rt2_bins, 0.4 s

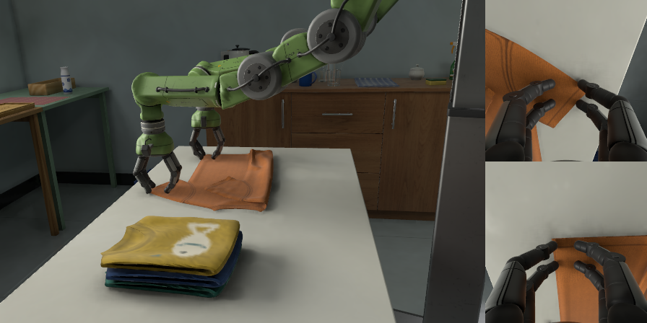R 633 -73 16, 0 0 -100, -93 -36 0, 24, tips 18 -20 147, 18 20 146, -18 20 146, -18 -20 147. L 603 227 16, 0 -1 -100, 93 36 -1, 33, tips 19 25 147, 18 -25 146, -18 -25 146, -18 25 146. Base. Camera -69 1048 413, 43 -85 -31, -89 -45 -3

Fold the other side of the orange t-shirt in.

0 127 127 128 128 128 128 242 128 136 125 128 117 124 128 117 124 128 139 124 126 127 128 128 128 128 236 128 117 125 128 142 123 128 142 123 128 113 123 128 128 128
